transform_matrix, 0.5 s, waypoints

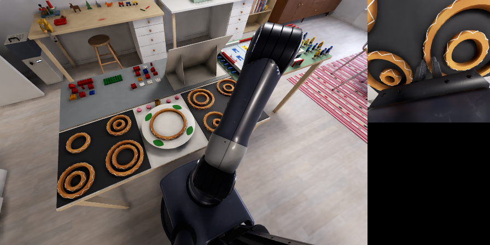R 348 -348 22, -1 1 -100, 1 -100 -1, 16. Base. Camera 5 124 694, 50 -22 -84, -40 -92 0
matrix: 1.000 0.006 -0.010 0.348 0.006 -1.000 0.006 -0.348 -0.010 -0.006 -1.000 0.022; gripper: 0.016
base: 0.000 0.000 0.000

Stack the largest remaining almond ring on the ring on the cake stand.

matrix: 1.000 0.007 -0.010 0.348 0.007 -1.000 0.007 -0.348 -0.010 -0.007 -1.000 0.072; gripper: 0.013
